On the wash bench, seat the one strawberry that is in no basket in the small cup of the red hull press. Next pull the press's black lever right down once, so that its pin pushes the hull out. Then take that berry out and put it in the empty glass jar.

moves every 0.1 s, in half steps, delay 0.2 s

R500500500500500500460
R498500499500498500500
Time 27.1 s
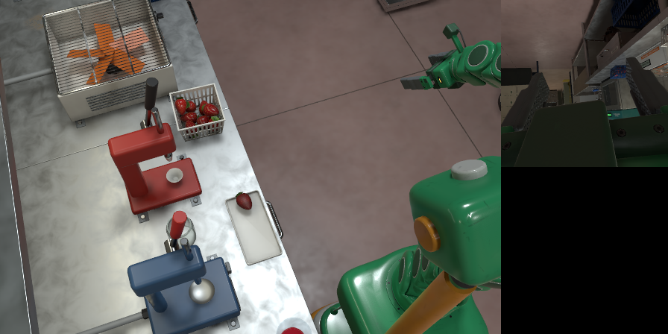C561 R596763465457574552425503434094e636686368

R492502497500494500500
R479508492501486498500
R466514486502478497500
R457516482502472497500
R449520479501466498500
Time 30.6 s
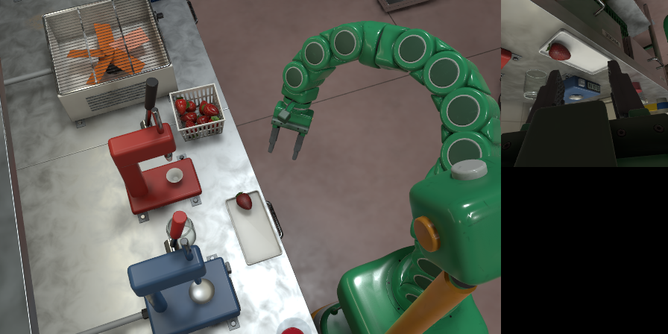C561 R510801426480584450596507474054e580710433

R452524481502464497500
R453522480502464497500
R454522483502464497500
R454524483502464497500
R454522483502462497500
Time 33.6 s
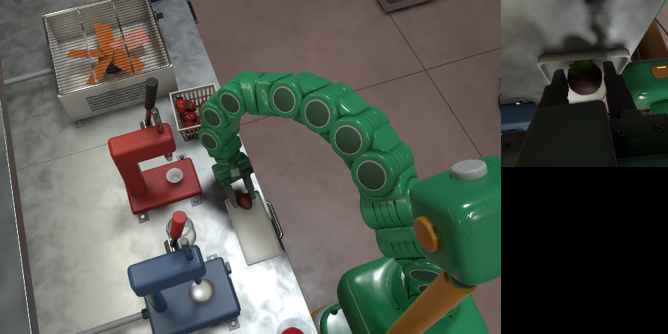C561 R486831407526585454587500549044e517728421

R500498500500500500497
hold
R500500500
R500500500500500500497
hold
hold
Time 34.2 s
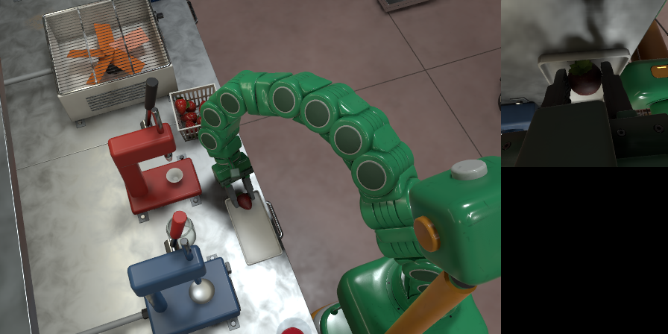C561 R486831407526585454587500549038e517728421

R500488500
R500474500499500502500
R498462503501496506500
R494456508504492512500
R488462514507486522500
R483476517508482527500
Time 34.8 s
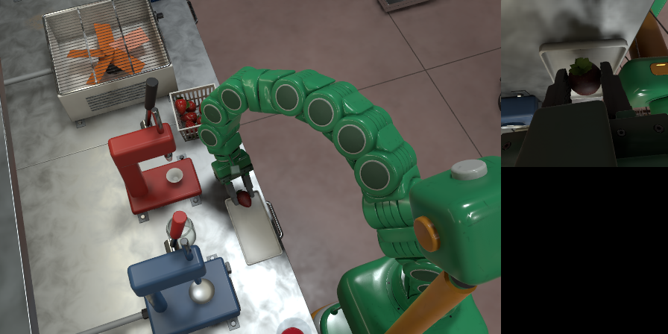C561 R485826407525585454587501549037e519725420

R480488518508480530500
R482492519509480533500
R480494518509482533500
R480494518510482531500
R481496516508480530500
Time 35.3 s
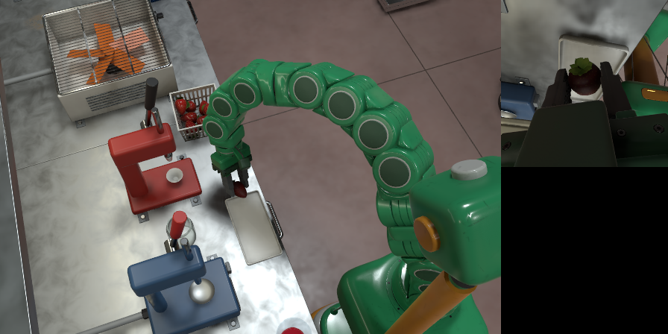C561 R482820411512592462577515562037e528717419

R482494519508480530500
R480494518509482533500
R481494516509480533500
R480492515510480531500
R481492516510482531500
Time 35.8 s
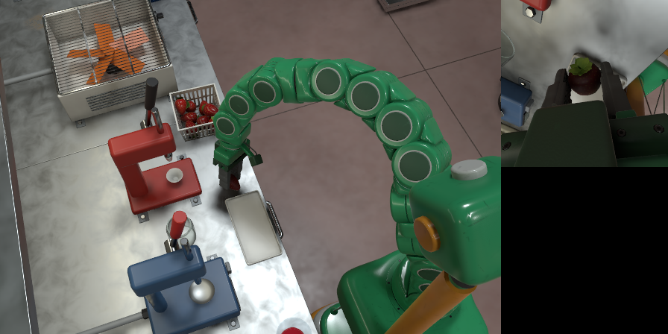C561 R476819416488595471556531577037e539716422

R480494518510482531500
R480492515507480532500
R481490514507480532500
R483492515508480530500
R481492514510482531500
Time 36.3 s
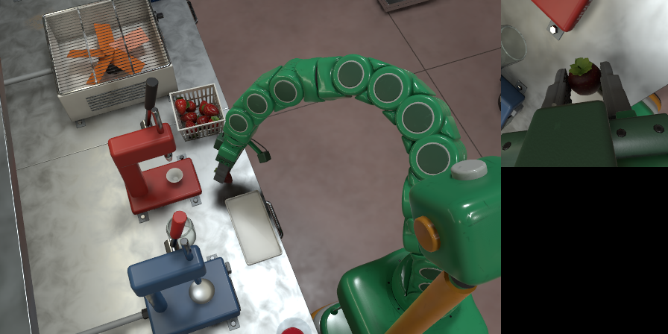C561 R470817421466591475531536588037e550720426

R481492514509482533500e537526521
R483490515507480532500e530522521
R483490517508480530500e527526521
R483490515510482531500e528534522
R483490515509482533500e528538522
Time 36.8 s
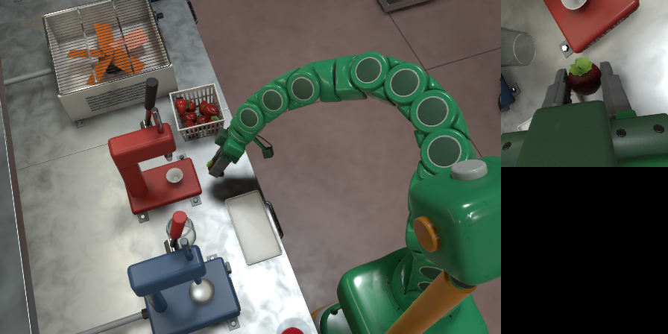C561 R465815424446580473504534594037e560727432

R481488514507480532500e524542522
R481488514507480532500e522546520
R483488515510480531500e516538519
R484488513510482531500e507530517
R485488511510480531500e499524519
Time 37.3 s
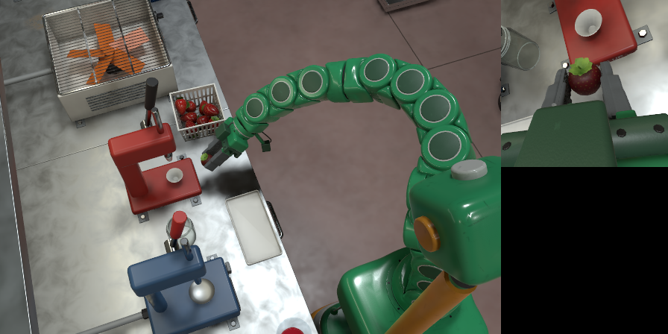C561 R460812428431564468478524595037e566737438

R485490511508480530500e494524520
R485492511507482529500e490524518
R487490508506486526500e491522513
R492492509506490519500e493514510
R495496507505494511500
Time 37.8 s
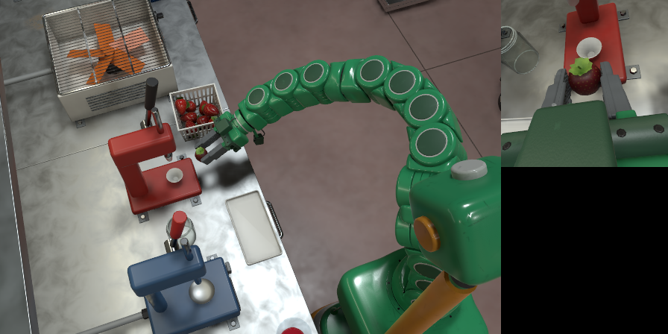C561 R456810432422547459457507590037e566744443

R499498502
hold
hold
hold
R492502494
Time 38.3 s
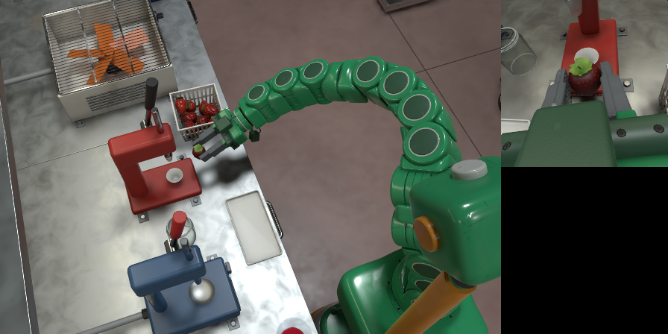C561 R455809433420541457453500588037e565746444

R481502489e477496498
R463504479e455490495
R449506472e438488491
R438508467499500502500e427488486
R436510466e425490482
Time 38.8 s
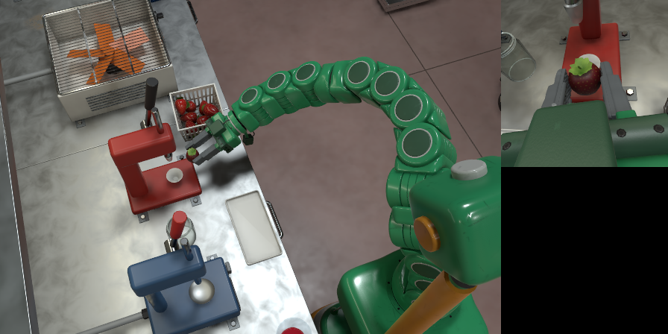C561 R449810430420541457452500588037e560745443

R448520474e439502487
R465528483
R485532494
R494528498
R499522502
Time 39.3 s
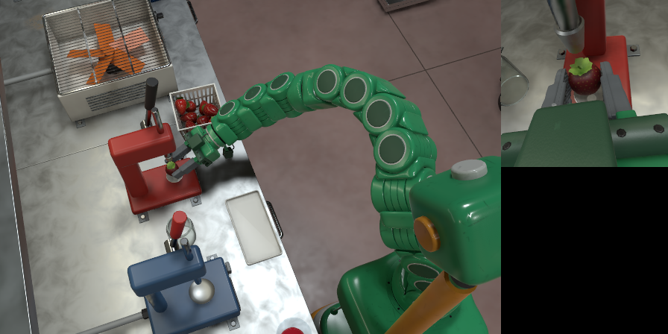C561 R436815423420540456452500588037e543745440

R500514500500500500517
R500508500
hold
hold
hold
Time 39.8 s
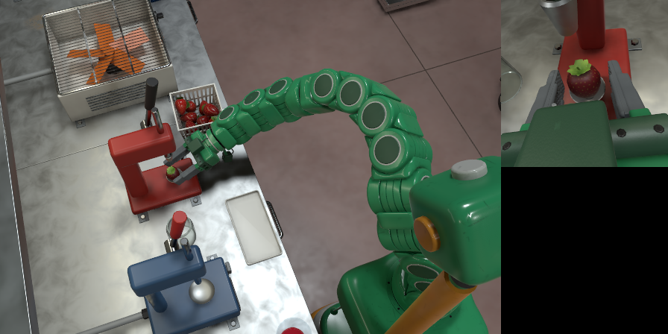C561 R436819423420540456452500588055e542749440

hold
R511494505
R524488512
R540478523501500498500e536472515
R552464531502500497500e546456515
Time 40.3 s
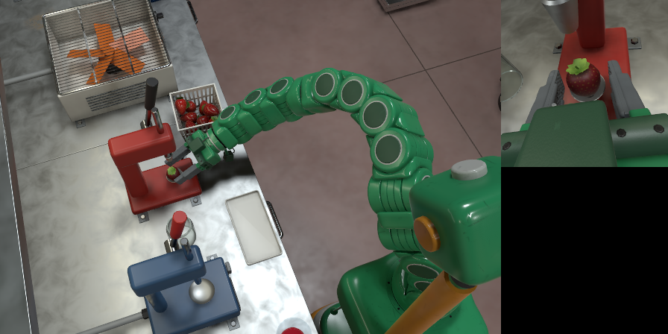C561 R438819423420540456452500588054e543749440

R552442534505502493500e545430505
R544424531506502487500
R535412527508504481500
R526404523509506477497
R518398520510506475500
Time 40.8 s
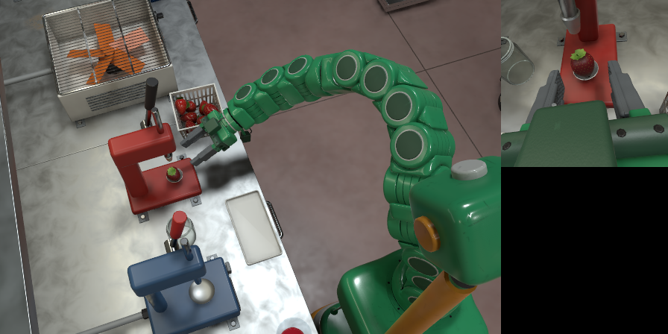C561 R450805431422548460454500589054e553734441

R512396518510506475500
R506396519510506478500
R500394517510506478500
R493396514512506476500
R488396511510506478497
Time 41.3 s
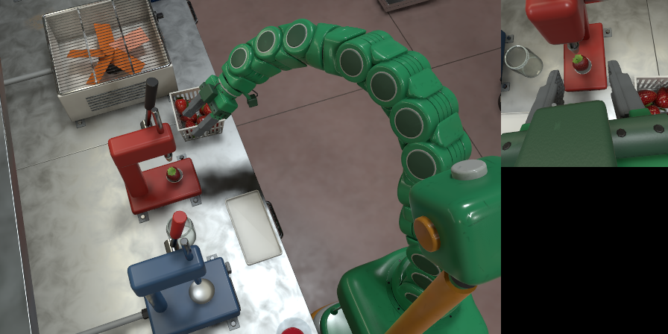C561 R453777437432567470460501592051e550703425

R484402509508506479500
R480406508509506480500
R469416503510506482500
R456430496507504486500
R443458487503502492500
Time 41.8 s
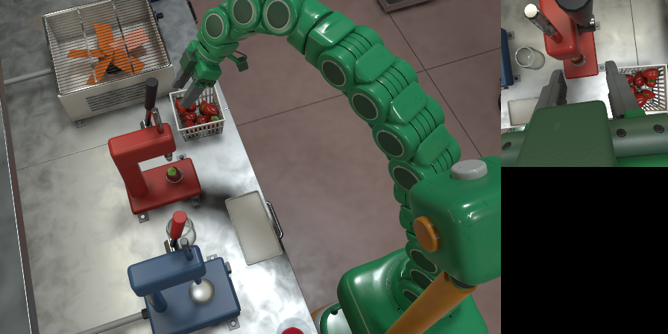C561 R449750439447583480465500594048e540688411

R439486482
R449496486
R464500489
R480502494
R492500497
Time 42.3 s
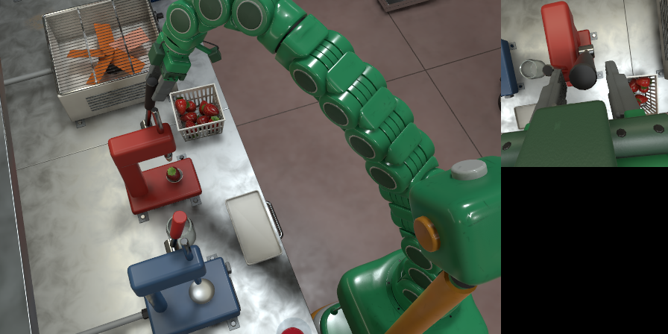C561 R436743435452586483467500594048e526690409

hold
hold
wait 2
R500496500500500500490
R500494500500500500460
R502494501500500500460
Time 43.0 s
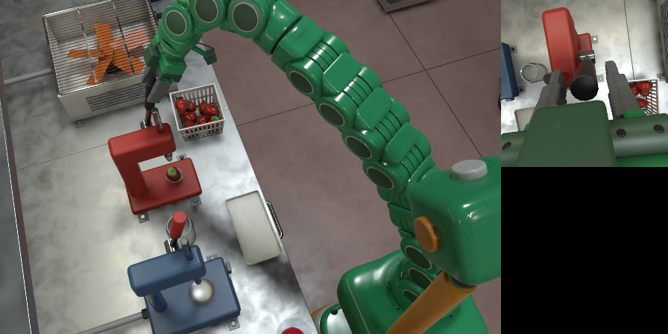C561 R434743435451585483467500594048e524691410

R502496501500500500472
hold
R503498502
R517502507497500508500
R532508513494500515500
R545516516492500521500
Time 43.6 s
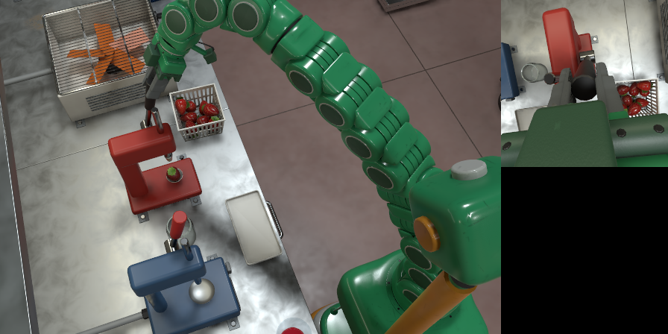C561 R434742435451585483467500594028e525691410

R552524519491500523500
R554530520490500525500
R556540522488500528500
R556548522487498532500
R549552517487498530500
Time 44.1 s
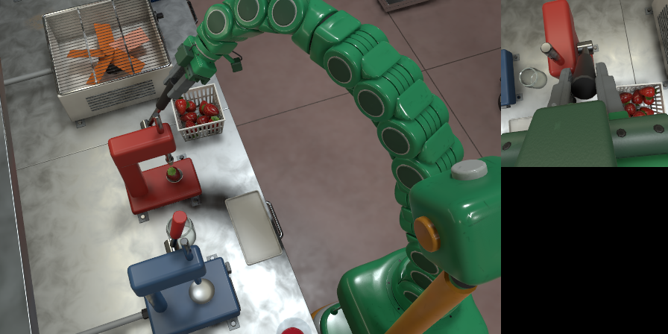C561 R445747439435573478467499594028e542688412

R541552514487498525500
R528542509490498518500
R518530505494498513500
R512522504494500508500e518524520
R510516502497500505500
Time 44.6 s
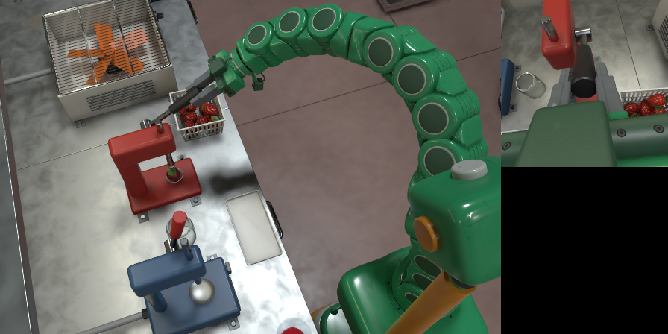C561 R456760443418550472467499594028e563699426

R506510502498500503500
R504506501
R504504501
hold
hold
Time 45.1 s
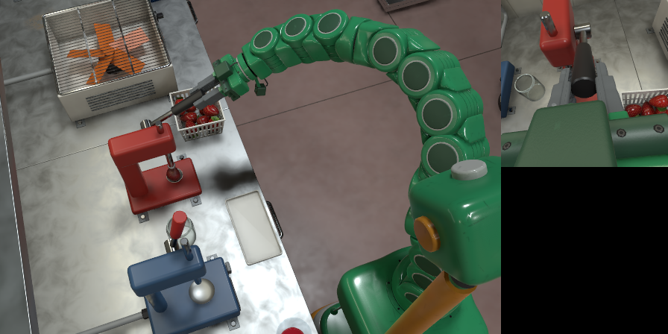C561 R457763443416546471467499594028e567704430

R504506501
R506508502499500502500
hold
R504504501
R498488499501500491500
R488470496505500482500
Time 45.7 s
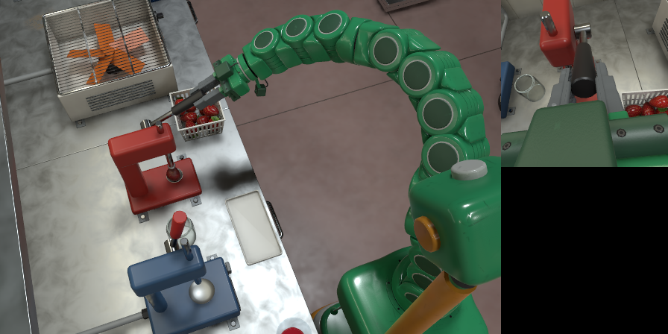C561 R457763443416545471467499594027e567704430

R472448491509500472500e439438448
R462438488513500468500
R450438485514500466500
R448446484513500468500
R448458484512502472500
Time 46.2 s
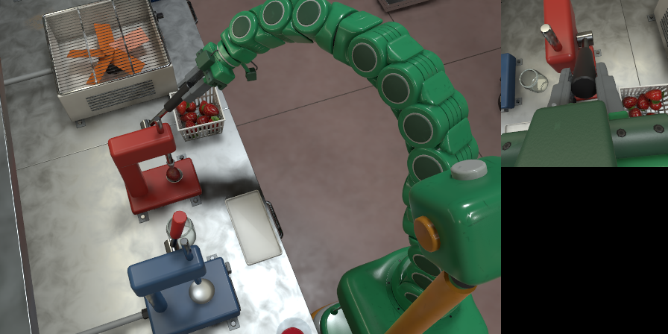C561 R450752441429565474466501594028e554692420

R450468485512502476500
R453474484510500478500
R462482488508500481500
R472488491506500487518
R485492494
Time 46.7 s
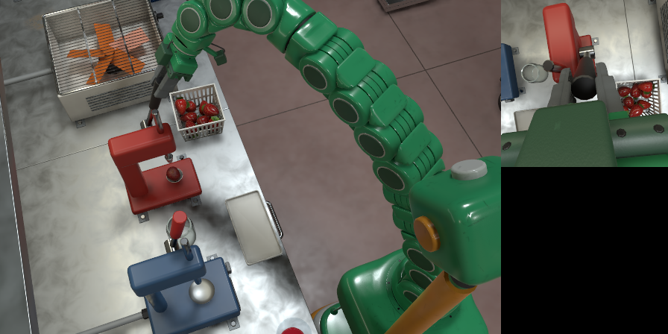C561 R437743436448583481466500594028e531689410

hold
hold
R500500500500500500500
hold
hold
hold
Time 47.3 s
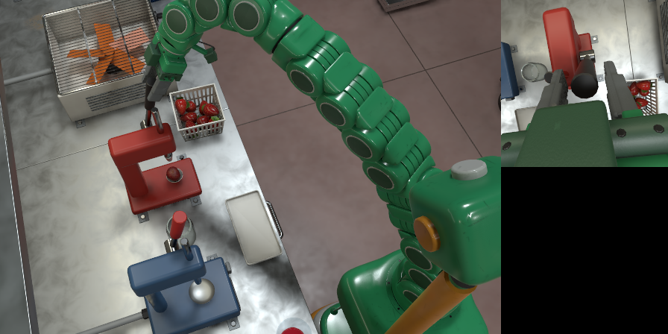C561 R434742435451586483466500594046e525690410

R511500505
R526500508
R549504517
R567514522499500502500
R562540519495498507500
R547566506495494511510
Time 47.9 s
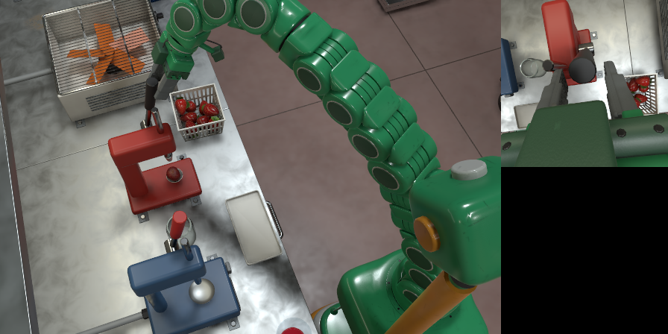C561 R440743437451585483466500594046e529688410

R533590498494492513500
R523598492493492514500
R515602489494492515500
R509602487494492515500
R501604484491492516500
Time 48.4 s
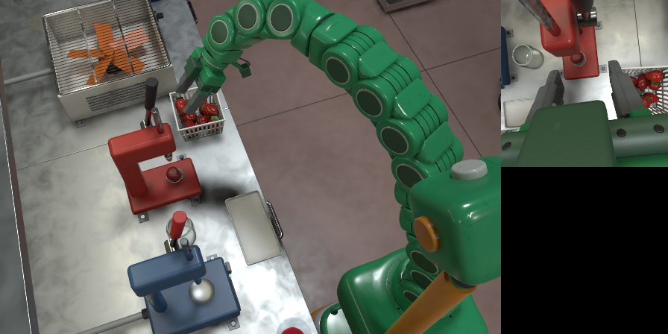C561 R452762438443579475462501592056e542691414

R494602481491494516500
R488602479493494517500
R482600477494492515500
R482596477494492515500
R483584483495494514500
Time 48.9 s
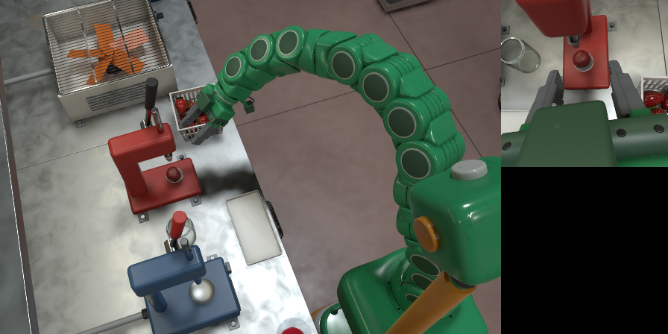C561 R451789434433567466455501590056e547708428

R486560488496496509500
R492536490497498505500
R496518495
hold
R500500500500500500500
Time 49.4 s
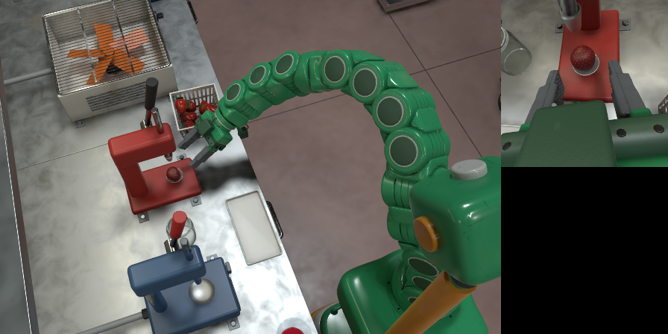C561 R447809429429558460451500587056e546728437

hold
R500500500
R493504495
R485510490
R474520482
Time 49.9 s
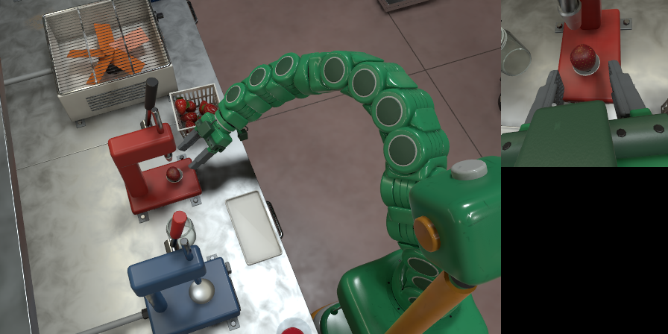C561 R447810429429557460451500587056e546729438

R463528477
R461530475
R468524480502500501497
R476516486
R482512490500500500497
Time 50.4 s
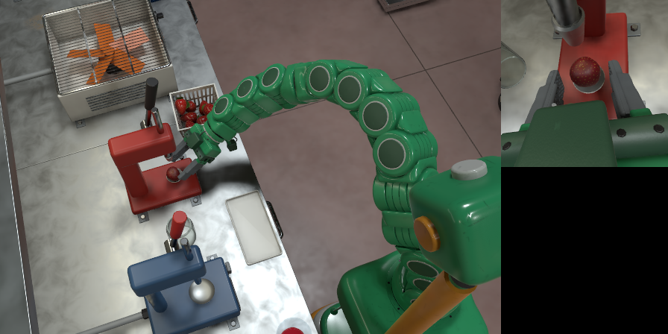C561 R440816424429558459450500587056e538733436

R491506496
R497500498500500500497
hold
R501500498500500500497
R500500500
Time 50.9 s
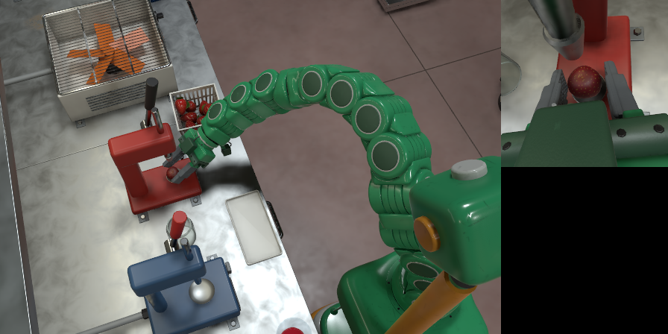C561 R436819422429558459450500587046e534736435

R500500500500500500497
hold
R500498500500500500497
R500498500
hold
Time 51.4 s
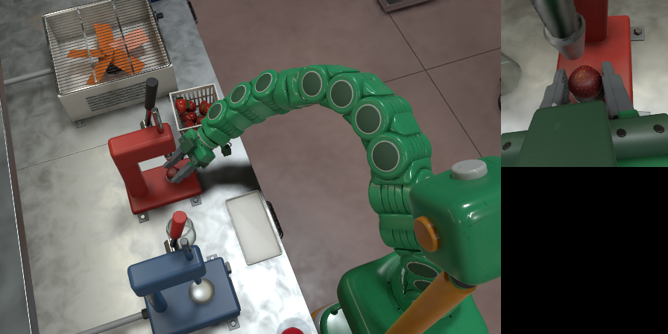C561 R436819422429558459450500587039e534736435

R500500500499500502497
hold
hold
hold
hold
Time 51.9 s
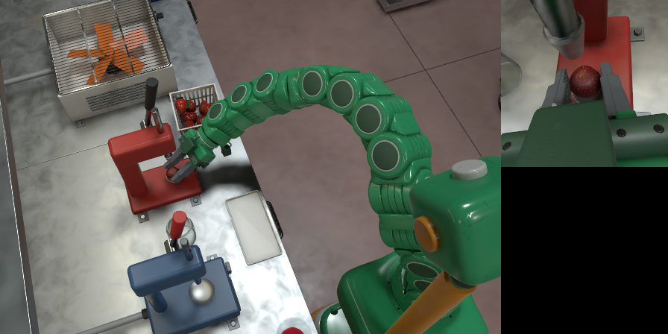C561 R436819422429557459450500587037e534737435

R500488500
R503476499
R512462501
R526454501501500498500e524454490
R555462494503502495500e542444488
R576476482505502489500e552440478
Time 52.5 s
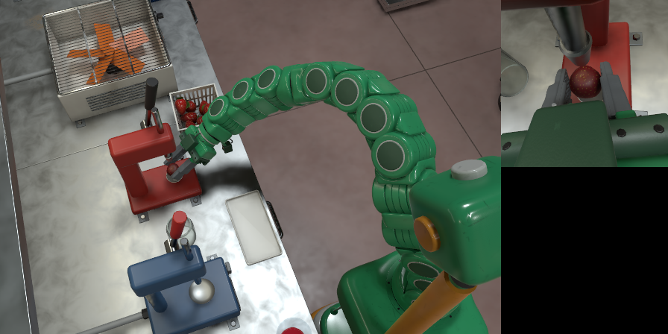C561 R437813422429557459450500587037e536733434

R568482455509500480500
R543482435515500471500
R525488422518502466500
R510484419518502466500
R494484413516502467500e433438358
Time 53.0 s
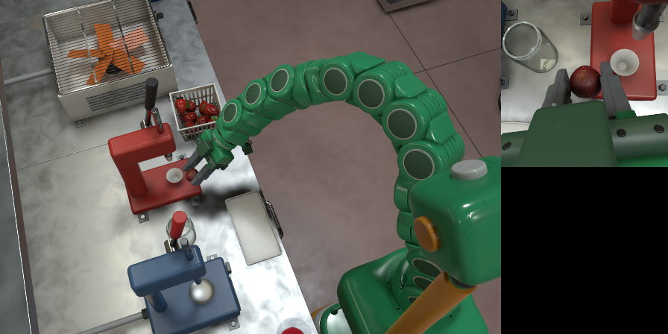C561 R451807413437569465452500588037e543715422

R484484411517502468500e435454365
R480482420517502473500
R479482432512500476500
R484490450507500483500
R490494469504500491500
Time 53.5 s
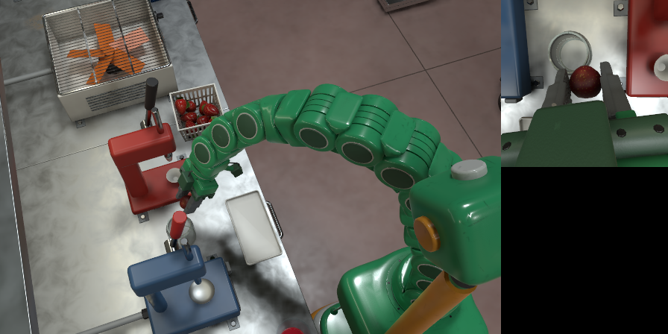C561 R449802389461590480454499589037e527699386

R496496485
R498498496500500500500
hold
hold
R492504497
R484512491
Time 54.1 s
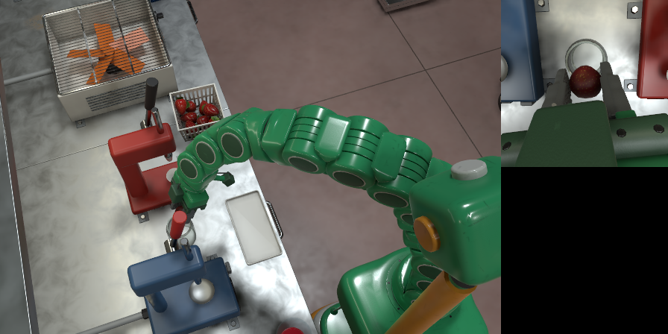C561 R447801383467593483454500589037e521698373

R477526487
R476536486
R484538491
R495534497
R500526500
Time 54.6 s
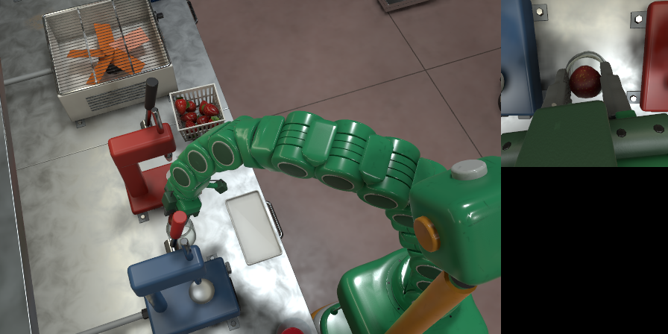C561 R442807381467593483454500589037e516702373

R500518500500500500510
hold
hold
R500498500
hold
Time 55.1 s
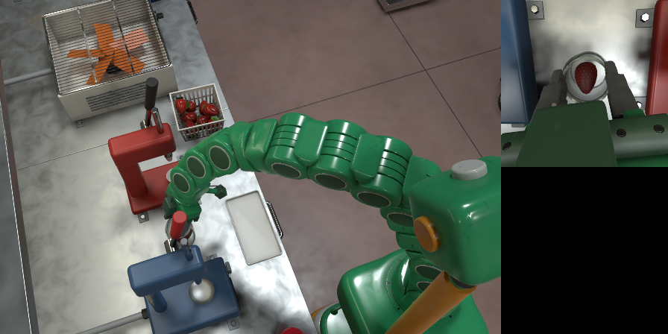C561 R442812380467593482454500589047e513705374

hold
hold
R503488502500500500523
R509474504
R518450510
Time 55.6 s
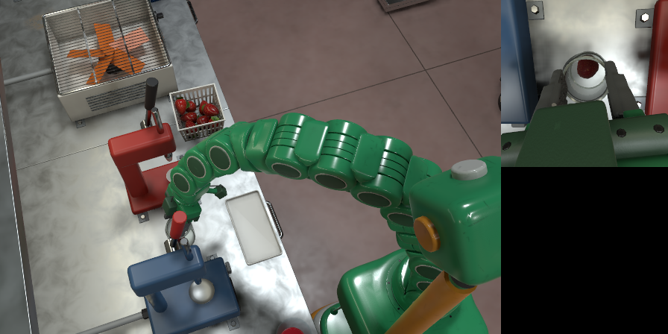C561 R442812380467593482454500589047e513705374

R526430515
R530422516
R528424512
R522442510
R515466506
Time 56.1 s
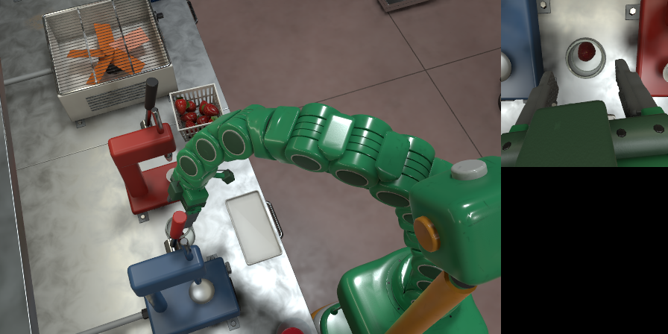C561 R447795384466593483454500589070e522697373

R506486502
R502496501
hold
hold
hold
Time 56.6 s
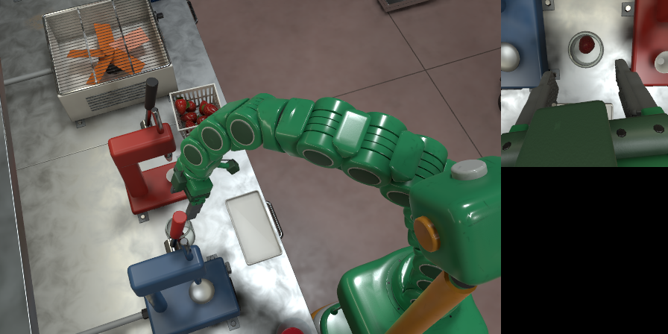C561 R450789385467593482454500589070e527692373

hold
hold
hold
hold
hold
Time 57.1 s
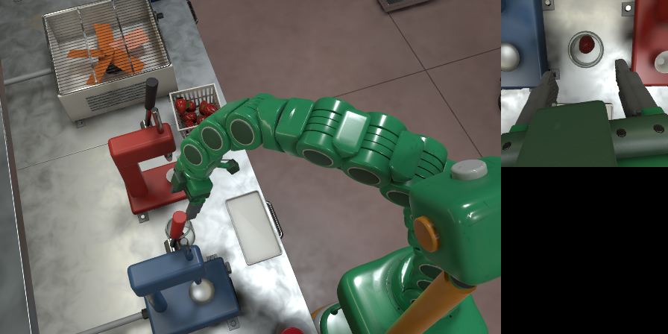C561 R450789385467593482454500589070e527692373

done
